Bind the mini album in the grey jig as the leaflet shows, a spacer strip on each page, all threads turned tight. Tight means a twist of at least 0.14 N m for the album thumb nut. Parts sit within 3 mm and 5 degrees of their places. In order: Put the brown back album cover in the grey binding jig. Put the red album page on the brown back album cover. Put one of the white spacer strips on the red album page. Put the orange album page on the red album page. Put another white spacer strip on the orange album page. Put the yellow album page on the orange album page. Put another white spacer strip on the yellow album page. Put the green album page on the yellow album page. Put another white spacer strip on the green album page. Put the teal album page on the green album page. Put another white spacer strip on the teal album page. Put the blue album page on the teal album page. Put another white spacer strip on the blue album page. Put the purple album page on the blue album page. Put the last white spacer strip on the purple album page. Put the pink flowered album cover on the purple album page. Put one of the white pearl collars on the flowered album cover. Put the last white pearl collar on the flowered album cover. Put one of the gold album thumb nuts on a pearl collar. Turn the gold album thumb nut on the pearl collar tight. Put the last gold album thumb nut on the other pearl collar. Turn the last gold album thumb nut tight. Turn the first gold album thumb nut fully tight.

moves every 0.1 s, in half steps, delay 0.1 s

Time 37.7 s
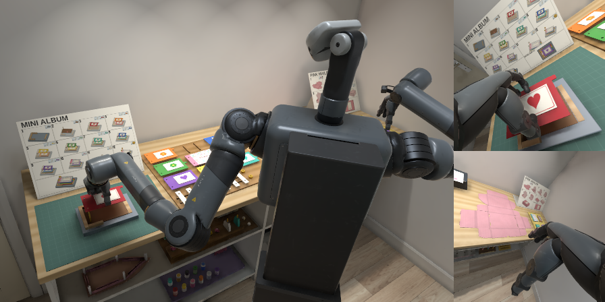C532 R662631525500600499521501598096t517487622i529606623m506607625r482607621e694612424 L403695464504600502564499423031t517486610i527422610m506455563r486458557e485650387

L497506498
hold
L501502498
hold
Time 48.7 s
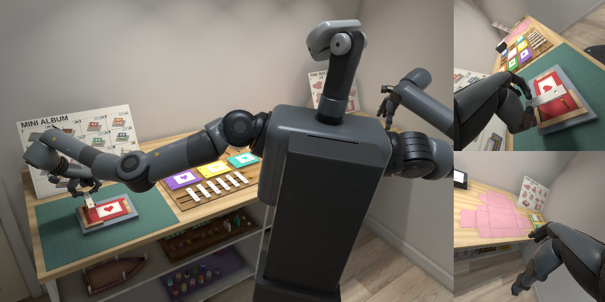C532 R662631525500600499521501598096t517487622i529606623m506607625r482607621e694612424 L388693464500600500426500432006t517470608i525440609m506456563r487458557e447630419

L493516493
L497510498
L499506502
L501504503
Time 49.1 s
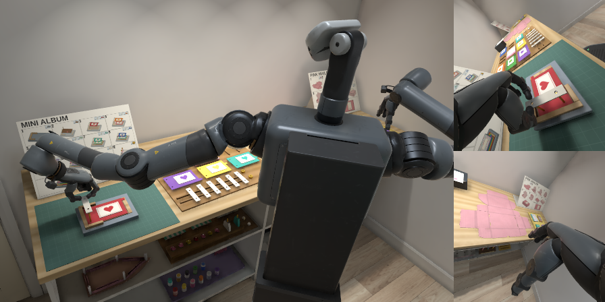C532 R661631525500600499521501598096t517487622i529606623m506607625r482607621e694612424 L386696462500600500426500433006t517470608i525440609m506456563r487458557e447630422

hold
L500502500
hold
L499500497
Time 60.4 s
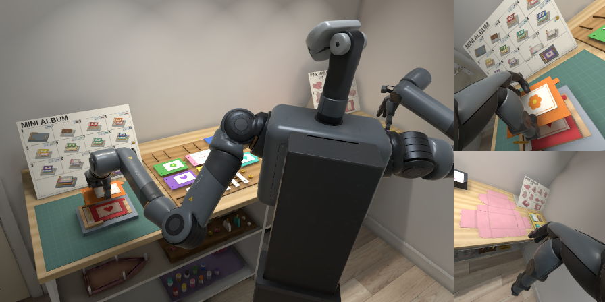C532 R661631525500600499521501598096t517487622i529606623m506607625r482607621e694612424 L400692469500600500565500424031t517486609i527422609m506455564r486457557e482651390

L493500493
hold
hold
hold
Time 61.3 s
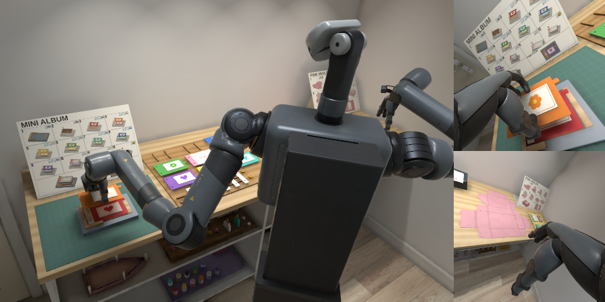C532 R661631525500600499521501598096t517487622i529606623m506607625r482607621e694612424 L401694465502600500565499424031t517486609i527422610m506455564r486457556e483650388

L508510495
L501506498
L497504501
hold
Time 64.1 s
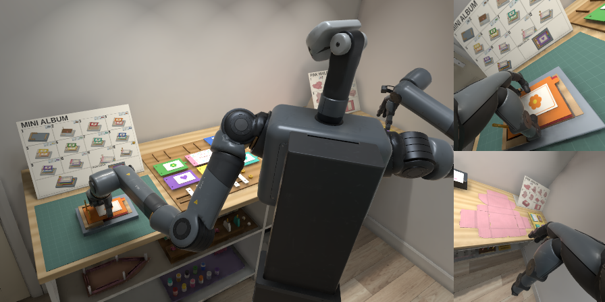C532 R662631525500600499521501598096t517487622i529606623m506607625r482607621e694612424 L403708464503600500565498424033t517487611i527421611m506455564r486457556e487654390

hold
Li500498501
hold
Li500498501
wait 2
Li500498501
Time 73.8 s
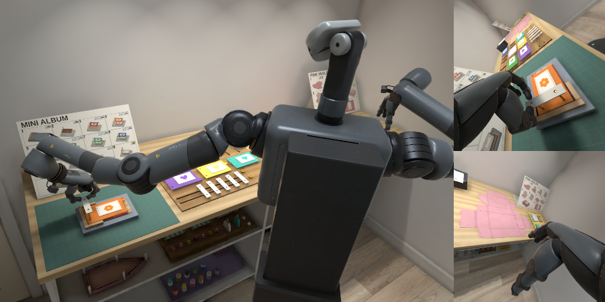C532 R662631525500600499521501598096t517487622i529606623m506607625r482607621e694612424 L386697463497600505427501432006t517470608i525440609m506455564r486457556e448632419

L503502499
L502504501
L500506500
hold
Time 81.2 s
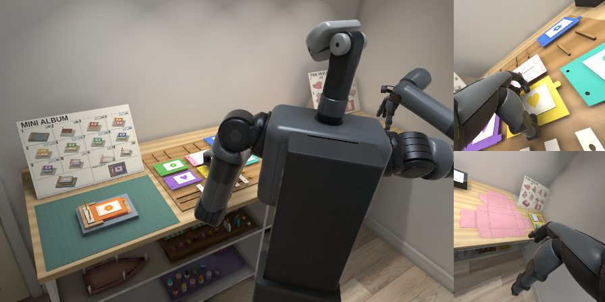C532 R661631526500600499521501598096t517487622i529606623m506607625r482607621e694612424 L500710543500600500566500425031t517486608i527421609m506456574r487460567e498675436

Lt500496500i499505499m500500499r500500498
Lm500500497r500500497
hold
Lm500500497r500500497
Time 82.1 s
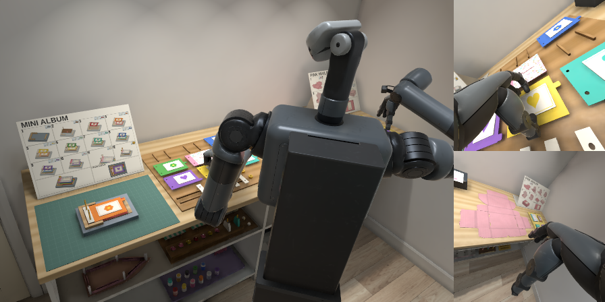C532 R662631525500600499521501598096t517487622i529606623m506607625r482607621e694612424 L500710543500600500566500425030t517485609i527421609m506456569r487459561e498675436

L476458482i499505499m500499499r500499498
L461446471t501494499i499506499m500499498
L447438460
L435444450500502500500t501493499i499507498m500500497r500499498e467486458
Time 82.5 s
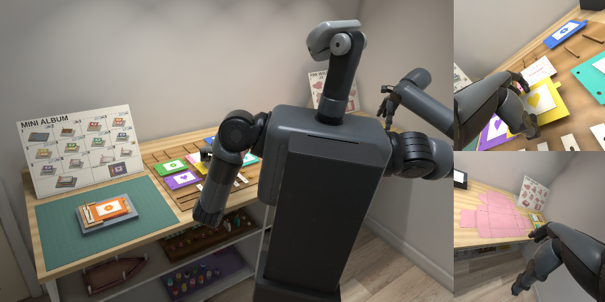C532 R662631526500600499521501598096t517487622i529606623m506607625r482607621e694612424 L495701539500600500566500425031t517486609i527422609m506456567r487458560e496675433

L426462445e466482446
L419478440e471478437
L418488439m500500498r500500498
L418494439
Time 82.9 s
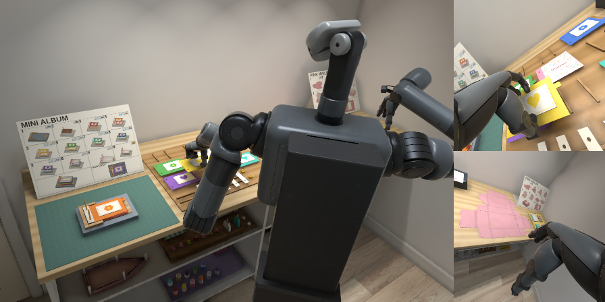C532 R661631525500600499521501598096t517487622i529606623m506607625r482607621e694612424 L477693525500600500566500425031t517486609i527422609m506456565r486457558e488670417

L418496439
L418498439501500503500
L418500439e487464438
L418498439
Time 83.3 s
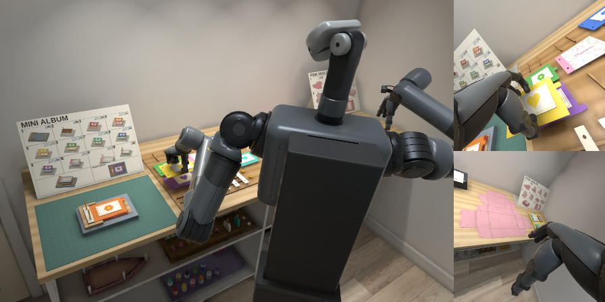C532 R662631525500600499521501598096t517487622i529606623m506607625r482607621e694612424 L461692513500600500566500425031t517486609i527422609m506455563r486457556e487665407

L417498441
L418498439500500500500
L418498439
L416498438
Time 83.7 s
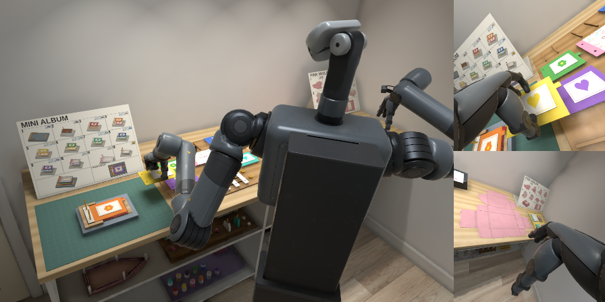C532 R662631525500600499521501598096t517487622i529606623m506607625r482607621e694612424 L443692500500600500566500425031t517486609i527422609m506455563r486457556e485657395

L415498440
L417498441500502500500
L418498439e493476481
L418498439e498490492
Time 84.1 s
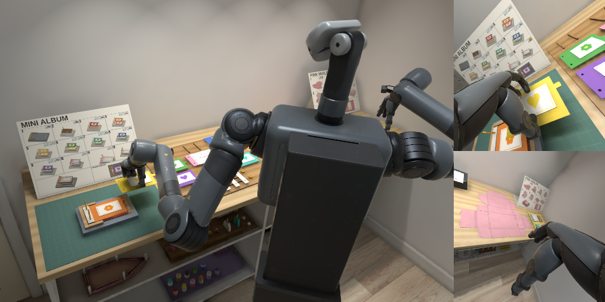C532 R662631525500600499521501598096t517487622i529606623m506607625r482607621e694612424 L424692486500600500565500424031t517486609i527422609m506455563r486457556e482650388

L418498439e499502502
L424498443e499506506
L437500454e491498504
L450500464
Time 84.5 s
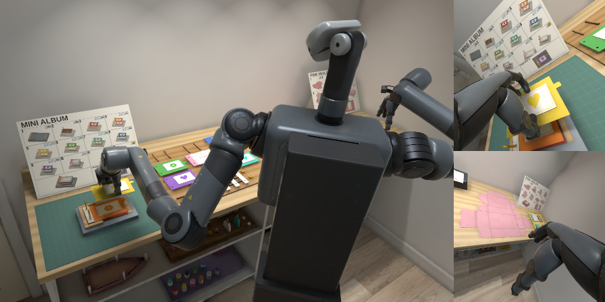C532 R662631525500600499521501598096t517487622i529606623m506607625r482607621e694612424 L405692471501600500565500424031t517486609i527422609m506456563r486457556e481649388

L465498476
L481498486501500503500t502493499
L493500493
L498500499500500500500
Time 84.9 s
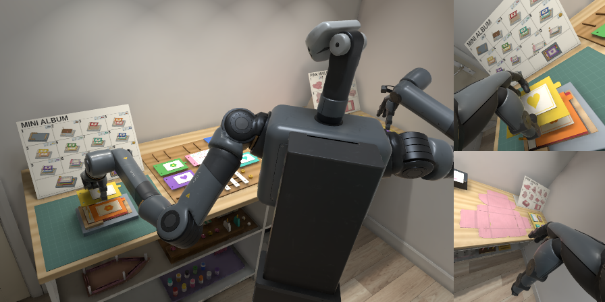C532 R661631525500600499521501598096t517487622i529606623m506607625r482607621e694612424 L398692467500600500565500424031t517486609i527422609m506456563r486457556e479647387

hold
hold
L508502495501500498500
L515506491502502497500
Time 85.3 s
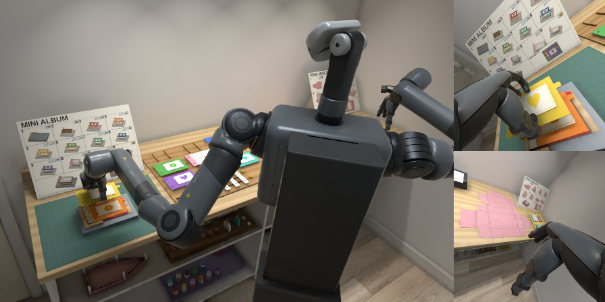C532 R662631525500600499521501598096t517487622i529606623m506607625r482607621e694612424 L398692467500600500565500424031t518486609i527422609m506456563r486457556e479647387

L522510488500502496500e523512498
L524514484500502496500e532526506
L516512489e526520504
L508508495
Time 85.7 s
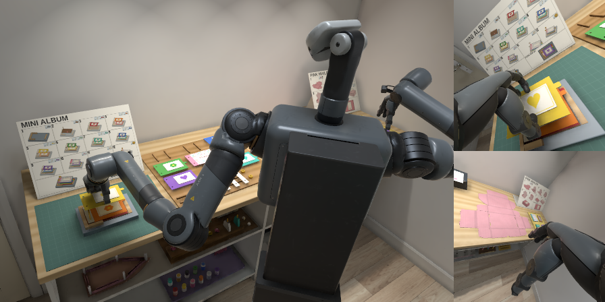C532 R662631525500600499521501598096t517487622i529606623m506607625r482607621e694612424 L402694464503600501564499423031t518486609i527422609m506456563r486457556e484650387

L500506500
L498506499
hold
hold
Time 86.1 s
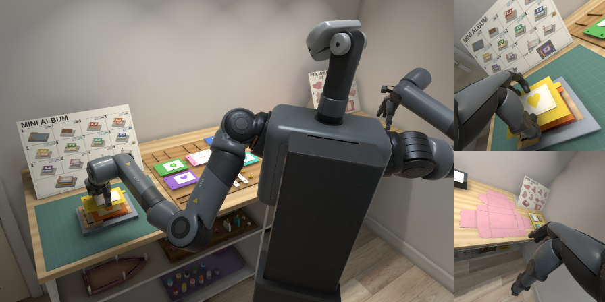C532 R661631525500600499521501598096t517487622i529606623m506607625r482607621e694612424 L403696464503600501564499423031t518486609i527422609m506456563r486457556e485651387

L501502498
L502502501
hold
L499502502
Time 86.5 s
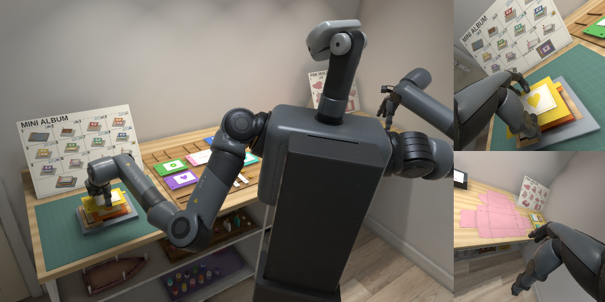C532 R662631525500600499521501598096t517487622i529606623m506607625r482607621e694612424 L403697464503600501564499423031t518486609i527422609m506455563r486457556e486651387

L497504501
L498506499
L501506498
hold
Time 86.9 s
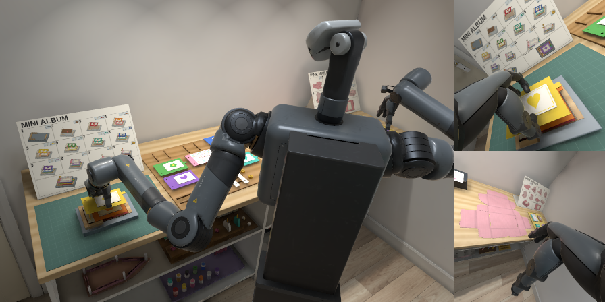C532 R662631525500600499521501598096t517487622i529606623m506607625r482607621e694612424 L403698464503600501564499423031t518486609i527422609m506456563r486457556e485651388

hold
hold
L500506500
L500516500
L498524499
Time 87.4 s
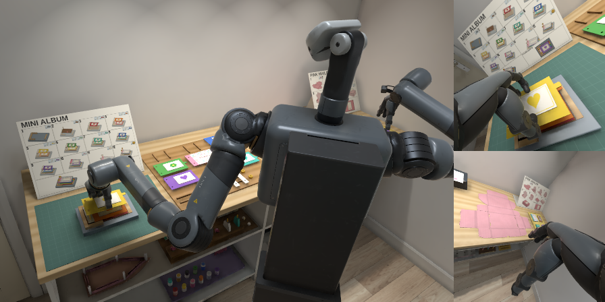C532 R662631525500600499521501598096t517487622i529606623m506607625r482607621e694612424 L403699464503600501564499423031t518486609i527422609m506456563r486457556e486651388

L498530499
L500530500
L500526500
L500518500
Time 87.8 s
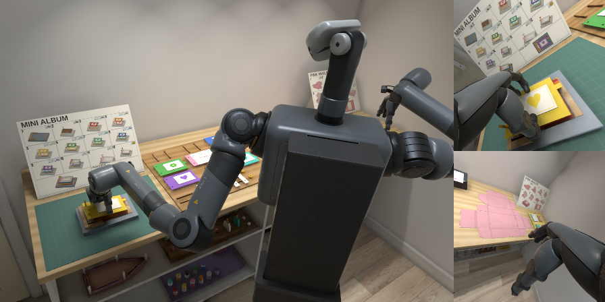C532 R661631525500600499521501598096t517487622i529606623m506607625r482607621e694612424 L403705464503600501564499423031t518486609i527422609m506455563r486457556e487653389

L500510500t501495499i499505499
L500504500t501498500i500502500
Lt500501501i500500501
Lt500502502i500498502
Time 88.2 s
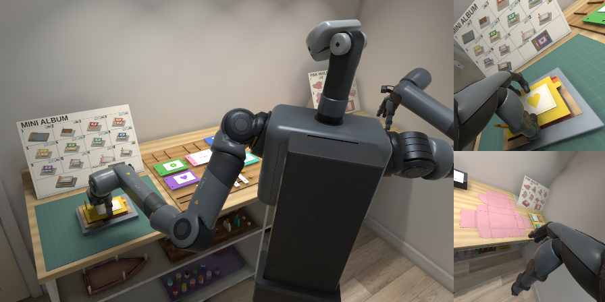C532 R662631525500600499521501598096t517487622i529606623m506607625r482607621e694612424 L403707464503600501564499423031t518486609i527422610m506456563r486457556e487654390

Lt500502502i500497503
Lt500501502
hold
Lt500501501i500499501
Li500499501
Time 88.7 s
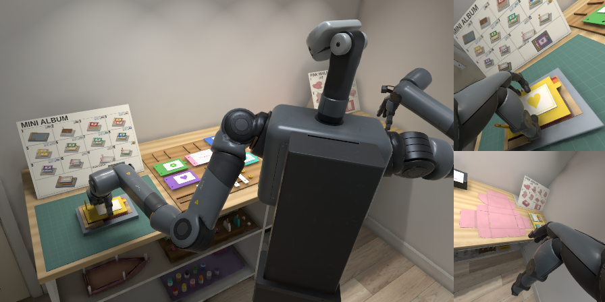C532 R662631525500600499521501598096t517487622i529606623m506607625r482607621e694612424 L403707464503600501564499423033t518487612i527419613m506456563r486457556e487654390

hold
Li500499501
hold
Li500499501
L500502500
L503494502
L511482505t499499498i500501498m500501511r500502510
L527474514500508500500t499493496i499508496m500501512
L543476525500520500500t500489496i499512496
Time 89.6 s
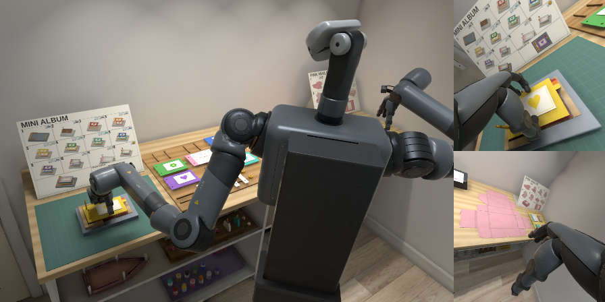C532 R661631525500600499521501598096t517487622i529606623m506607625r482607621e694612424 L404705464503600501564499423034t518488612i527419613m506456565r487458558e487653389

L560486535500528500500t500490498i499511498r500500503
L572496540500534500500t500495499
L575502542500536500500i500504499
L575504542498536499500
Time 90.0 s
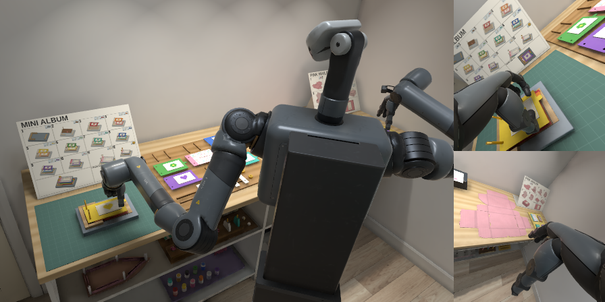C532 R662631525500600499521501598096t517487622i529606623m506607625r482607621e694612424 L416701471503600501548499412017t517477608i526432609m506457575r487460567e489651386

L575506542498536499500t500499500
L575506542500536500500t500497500
L575506542500536500500t500500499i500501500
L575506542500536500500t500498499i499504499m500500498r500500498
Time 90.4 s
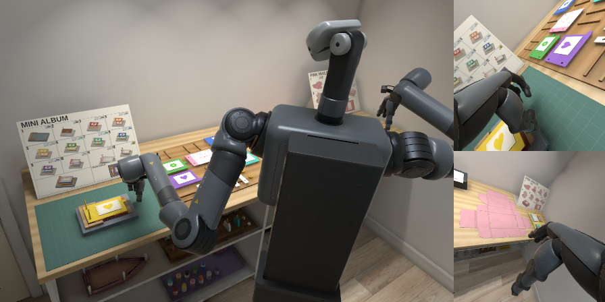C532 R662631525500600499521501598096t517487622i529606623m506607625r482607621e694612424 L435702482502600499519499402014t517475608i526434609m506457575r487460567e488650386

L575506542500536500500t500501500i500500501m500499500r500501500
L577506543501536498500t500497500i500501500m500500499r500500499
L574506544501536498500t500499501i500498501m500500501r500500501e484510518
L574506544500536500500t500499500
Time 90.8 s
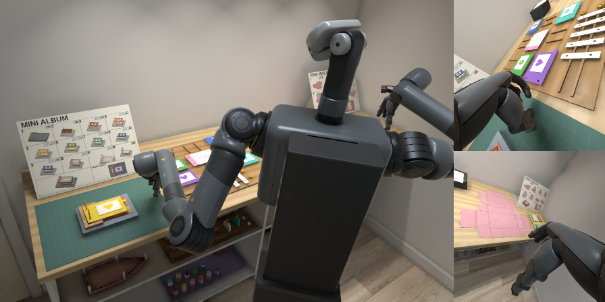C532 R662631525500600499521501598096t517487622i529606623m506607625r482607621e694612424 L450703490501600499495499400013t517475607i526435609m506456574r487460566e486651387

L575506542500536500500
L575504542501536498500
L575504542501536498500
L573506541500536500500
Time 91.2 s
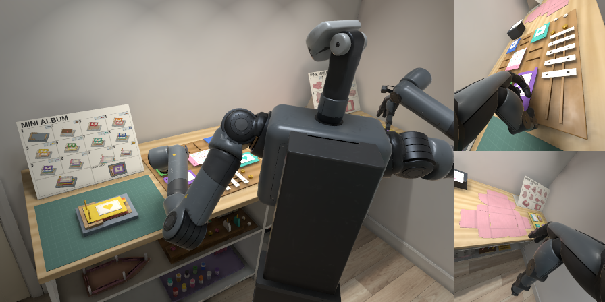C532 R662631525500600499521501598096t517487622i529606623m506607625r482607621e694612424 L466704500501600499467499405012t517474608i526434609m506456575r487460567e481653393

L567506537500536500500
L555504532501536498500
L542502524503536499500
L528502515502534501500
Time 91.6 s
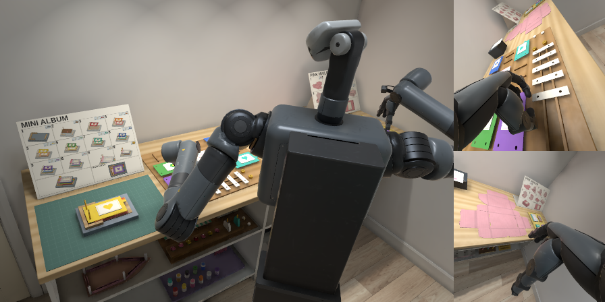C532 R662631525500600499521501598096t517487622i529606623m506607625r482607621e694612424 L481705508500600499443500418012t517474608i526434609m506456575r487460567e474655401

L516500508500522500500
hold
hold
hold
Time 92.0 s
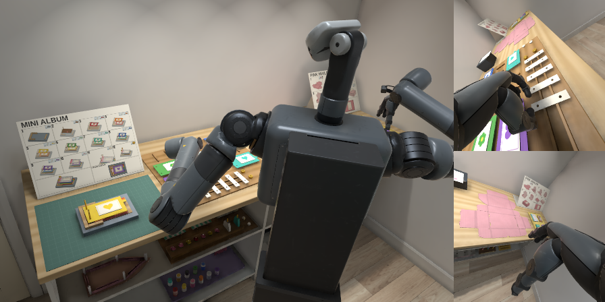C532 R661631526500600499521501598096t517487622i529606623m506607625r482607621e694612424 L485706510500600500430500429012t517474608i526434609m506456575r487460567e470654406

L500508500500502500500
L502516501
L502522501500502500500
L500526500501502498500e511510502
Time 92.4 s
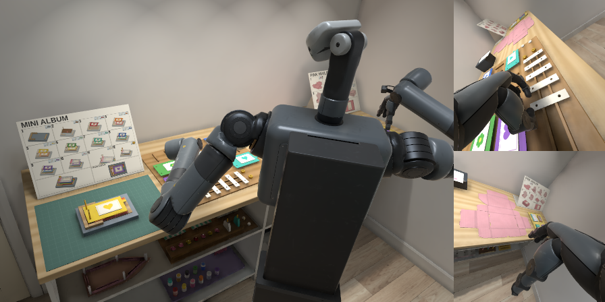C532 R662631525500600499521501598096t517487622i529606623m506607625r482607621e694612424 L485707510500600500429500429012t517474608i526434609m506456575r487460567e470655406

L500520500
L501512498
hold
hold
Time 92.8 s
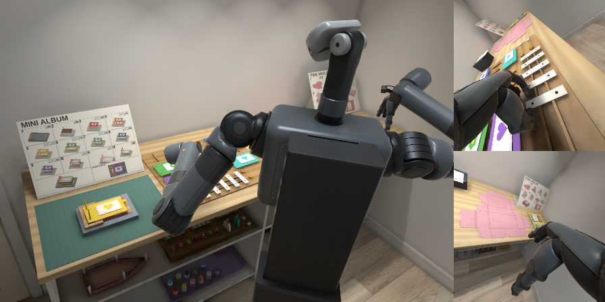C532 R662631525500600499521501598096t517487622i529606623m506607625r482607621e694612424 L485711510500600500429500430012t517474608i526434609m506456575r487460567e472656407

L500500500t500497500i500503500
Lt500495500i500505500
Li500505500
Li500505500
Li500505500
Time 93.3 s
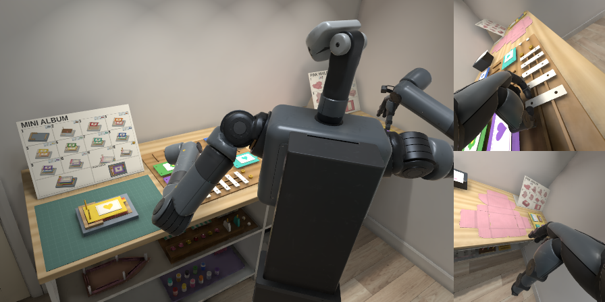C532 R662631525500600499521501598096t517487622i529606623m506607625r482607621e694612424 L485712510500600500429500430006t517470608i525438609m506456575r487460567e472656407

Lt500502499i500502498
Lt501499498i500503497m500500498r500500498
Lt501495498i500504497m500500497r500500497
Lt501494498m500500497
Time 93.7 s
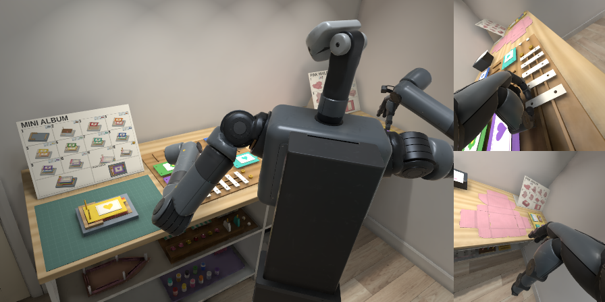C532 R662631525500600499521501598096t517487622i529606623m506607625r482607621e694612424 L485712510500600500429500430006t517471607i525441608m506456575r487460566e472656407

Lt501493498i500506498m500500497r500500497
Lm500500497r500500497
Lm500500497r500500497
Lm500500497r500500497
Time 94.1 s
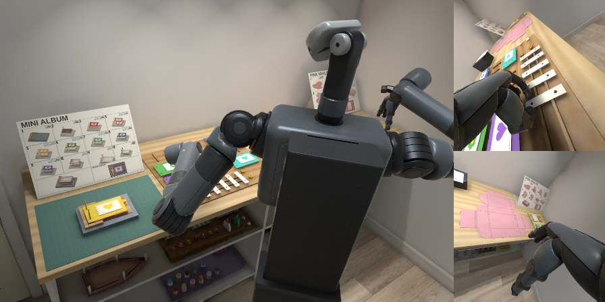C532 R662631525500600499521501598096t517487622i529606623m506607625r482607621e694612424 L485712510500600500429500430006t517470608i525440609m506456570r487460562e472656407

L500498500
L497488498t501493497m500500497r500499497
L493476496
L480462490m500500497
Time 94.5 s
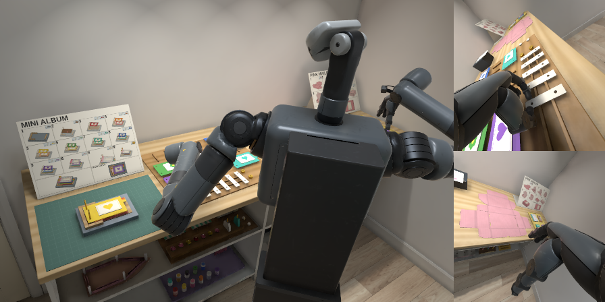C532 R662631526500600499521501598096t517487622i529606623m506607625r482607621e694612424 L485710510500600500429500430006t517470608i525440609m506456567r487459558e471655406

L466450483r500499499
L448438477499502502500
L432434469m500499499r500499499
L420446462
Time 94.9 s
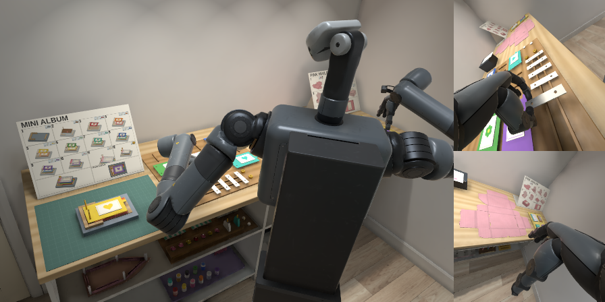C532 R662631525500600499521501598096t517487622i529606623m506607625r482607621e694612424 L478700506500600500429500430006t517470608i525440609m506456564r487458557e468651403

L410466458
L404482457
L403492456500502500500
L403498456
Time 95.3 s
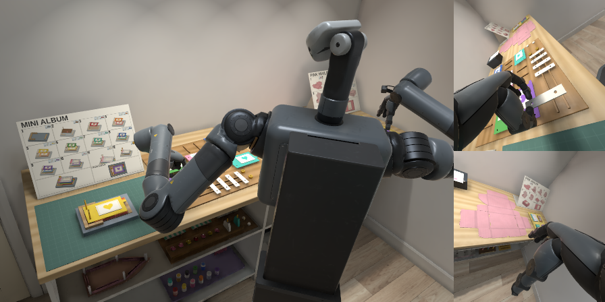C532 R662631525500600499521501598096t517487622i529606623m506607625r482607621e694612424 L458692497500600500428500430006t517470608i525440609m506455564r486458557e466645398

L401500455
L402498453500500500500
L405498455
L403498456
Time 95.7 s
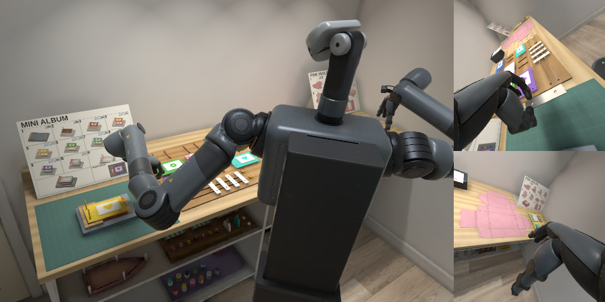C532 R662631525500600499521501598096t517487622i529606623m506607625r482607621e694612424 L437692487500600500428500431006t517470608i525440609m506455564r486458557e464642398

L402500457
L402500457
L403498456
L403498456500502500500
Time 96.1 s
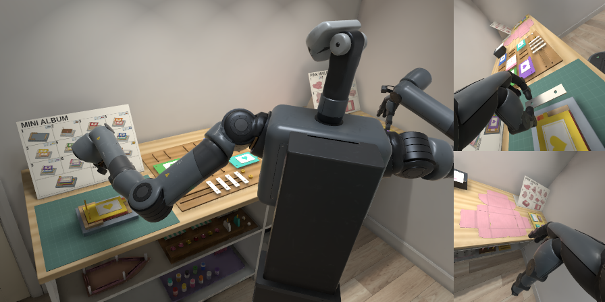C532 R662631525500600499521501598096t517487622i529606623m506607625r482607621e694612424 L413692476500600500428500431006t517470608i525440609m506455564r486458557e457638404

L404500457
L417500463
L432500469
L450500478
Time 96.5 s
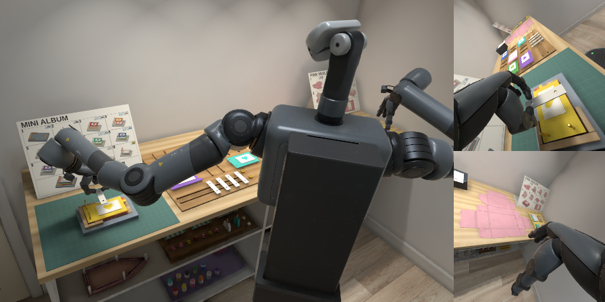C532 R661631525500600499521501598096t517487622i529606623m506607625r482607621e694612424 L396692467501600500427501431006t517470608i525440609m506455564r486458557e451634412

L468500487
L485500493501500503500
L495500497
hold
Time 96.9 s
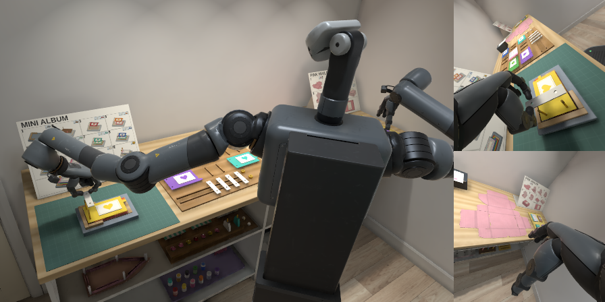C532 R661631526500600499521501598096t517487622i529606623m506607625r482607621e694612424 L388692464500600500427501432006t517470608i525440609m506455564r486458557e448631418

L500500500
hold
L498506499
L495510497502500501500
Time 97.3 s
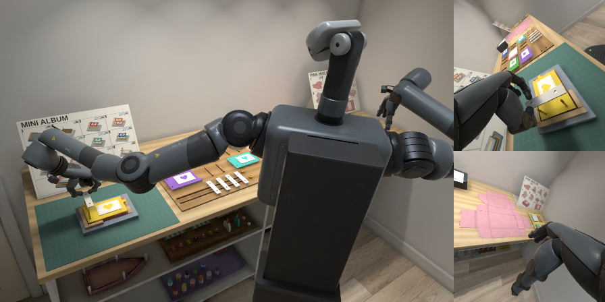C532 R662631525500600499521501598096t517487622i529606623m506607625r482607621e694612424 L388692463500600500427500431006t517470608i525440609m506455564r486458557e448631418

L492516495503502502500
L492520495503502502500
L495516497
L498510499
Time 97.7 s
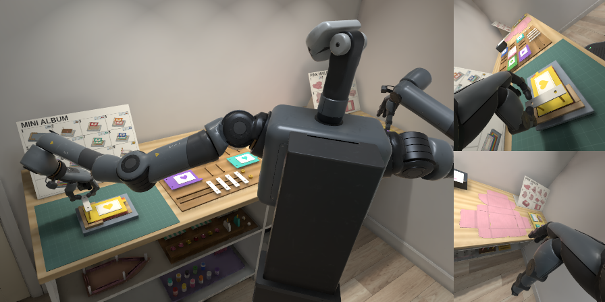C532 R661631525500600499521501598096t517487622i529606623m506607625r482607621e694612424 L386696462499600502427501432006t517470608i525440609m506455564r486458557e447631420

L501504503
L502504504
hold
L498502499
